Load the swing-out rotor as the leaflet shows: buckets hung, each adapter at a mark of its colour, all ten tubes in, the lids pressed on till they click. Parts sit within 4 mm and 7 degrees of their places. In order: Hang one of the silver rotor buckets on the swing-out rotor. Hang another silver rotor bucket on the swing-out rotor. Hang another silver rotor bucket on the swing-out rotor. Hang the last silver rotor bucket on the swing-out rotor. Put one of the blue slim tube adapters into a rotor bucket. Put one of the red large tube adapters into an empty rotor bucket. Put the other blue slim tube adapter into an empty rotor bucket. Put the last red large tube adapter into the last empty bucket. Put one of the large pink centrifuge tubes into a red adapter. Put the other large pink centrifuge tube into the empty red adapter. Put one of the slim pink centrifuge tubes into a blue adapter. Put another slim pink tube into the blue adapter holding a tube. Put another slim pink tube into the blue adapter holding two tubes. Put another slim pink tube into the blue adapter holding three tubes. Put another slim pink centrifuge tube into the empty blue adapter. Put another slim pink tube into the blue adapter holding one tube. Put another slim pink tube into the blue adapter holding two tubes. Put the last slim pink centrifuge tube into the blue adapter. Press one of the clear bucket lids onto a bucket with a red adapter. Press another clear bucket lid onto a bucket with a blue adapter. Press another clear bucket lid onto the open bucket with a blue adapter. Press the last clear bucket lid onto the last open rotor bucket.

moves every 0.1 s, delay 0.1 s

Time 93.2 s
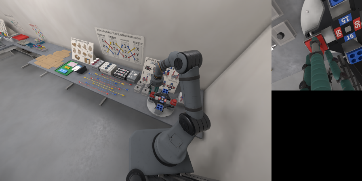C552 R540671379497600499599503484044e556559338

R504474499
R509463499
R520464497500502500500
R532475495500506500500
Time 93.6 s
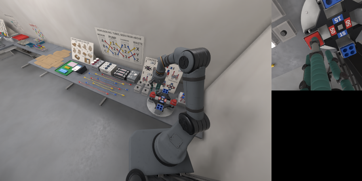C552 R543658379497600499599503484044e558554333

R543490494500509499485
R548502494500509499500
R549509494500509499500
R549512494500509499500
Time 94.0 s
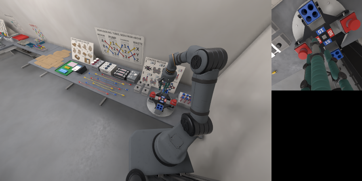C552 R562655377498600500596502472034e567550327

R550512493500508499500
R550512494500508499500
R550512494500509499500
R549512494500509499500
